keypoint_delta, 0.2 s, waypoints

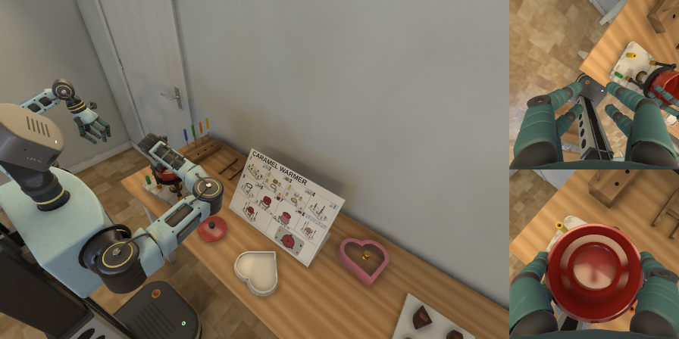R -350 714 773, 0 89 46, 100 1 -1, 112, tips 18 -68 129, 19 68 129, -19 67 129, -19 -67 130. L -645 618 845, 24 97 -1, 97 -24 -3, 32, tips 19 24 131, 19 -24 131, -19 -24 131, -19 25 131. Base. Camera 874, 2 68 73, 100 -4 0

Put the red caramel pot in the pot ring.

R499507499507499500495499500t499518505i501474506m501480506r501522506 L500500500496501500504499499t500500500i500500500m500500500r500500500 B500500500
